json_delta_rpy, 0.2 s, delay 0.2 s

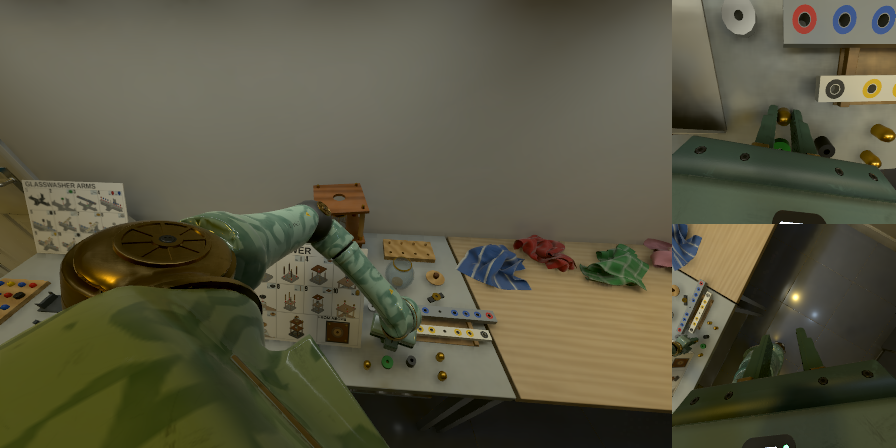R 335 -396 502, 38 0 -92, 0 -100 0, 34. L 382 189 18, 14 8 -99, 54 -84 1, 19. Base. Head 51 40. Camera 85 66 704, 48 59 -65, 78 -63 0

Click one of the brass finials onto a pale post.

{"left": {"position": {"x": -0.2, "y": 0.7, "z": 17.3}, "grip": 0.00}}
